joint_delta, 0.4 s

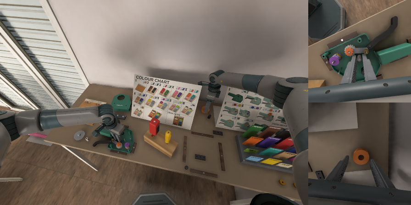R joints 75 41 -104 64 -93 68 -33, 684 -420 50, -4 -8 -100, 85 -52 0, 66. L joints 62 41 -96 110 61 -75 43, 490 193 29, 0 0 -100, 52 85 -1, 18. Torso joints 900. Base. Camera 135 -5 762, 65 -4 -76, -6 -100 0

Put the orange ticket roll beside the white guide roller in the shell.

R485484505465508490480500 L528512516539529466511501 B500500500
